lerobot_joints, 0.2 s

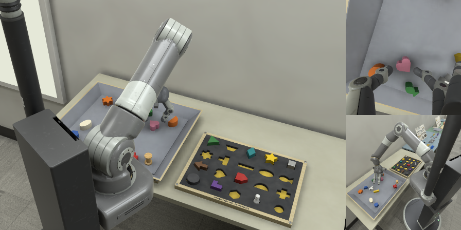R joints -14 56 32 94 -50 49 -89, 518 360 869, -3 2 -100, -75 66 4, 53, tips 0 -39 176, 30 125 157, 0 37 178, -30 125 157. Torso joints 839. Base. Camera -369 -734 2042, 52 57 -64, 75 -66 2
{"j1.pos": -14.3, "j2.pos": 55.8, "j3.pos": 31.7, "j4.pos": 93.6, "j5.pos": -49.9, "j6.pos": 49.3, "j7.pos": -88.8, "grip.pos": 35, "thumb_x.pos": 0.0, "thumb_y.pos": -39.4, "thumb_z.pos": 175.7, "index_x.pos": 30.3, "index_y.pos": 124.7, "index_z.pos": 157.1, "middle_x.pos": 0.0, "middle_y.pos": 36.8, "middle_z.pos": 177.9, "ring_x.pos": -30.3, "ring_y.pos": 124.7, "ring_z.pos": 156.9, "t1.pos": 839.2, "forward.pos": 0.0, "left.pos": 0.0, "turn_left.pos": 0.0}

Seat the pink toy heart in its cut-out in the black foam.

{"j1.pos": -14.9, "j2.pos": 57.3, "j3.pos": 30.9, "j4.pos": 93.1, "j5.pos": -50.3, "j6.pos": 47.8, "j7.pos": -87.9, "grip.pos": 32, "thumb_x.pos": 0.0, "thumb_y.pos": -35.4, "thumb_z.pos": 175.7, "index_x.pos": 30.3, "index_y.pos": 124.6, "index_z.pos": 157.2, "middle_x.pos": 0.0, "middle_y.pos": 32.8, "middle_z.pos": 177.9, "ring_x.pos": -30.3, "ring_y.pos": 124.9, "ring_z.pos": 157.3, "t1.pos": 839.2, "forward.pos": 0.0, "left.pos": 0.0, "turn_left.pos": 0.0}
